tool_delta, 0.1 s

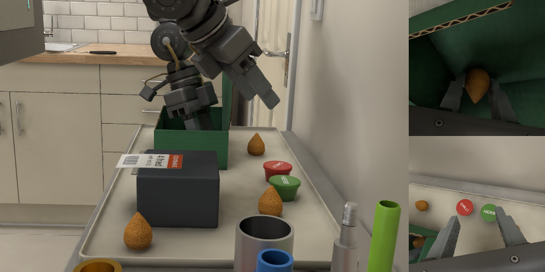R 86 129 693, 60 74 28, 42 1 -91, 53. L 11 264 858, 32 93 -19, 50 0 87, 34. Base. Camera 1147, 1 27 96, 100 -3 0

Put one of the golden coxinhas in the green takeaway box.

R500500500 L502500504500499500515 B500500500
